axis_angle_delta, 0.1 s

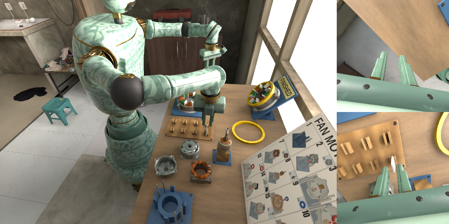R 543 -259 76, 0 1 -100, 100 0 0, 17. L 532 161 100, 0 0 -100, -82 -57 0, 24. Base. Camera 534 -807 593, -20 74 -64, 98 21 -7

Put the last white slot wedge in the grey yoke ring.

right position: 0.0 -0.1 -0.2; rotation: -0.59 -0.12 0.80 0.1
left position: 0.0 0.0 0.0
base: 0.0 0.0 0.0
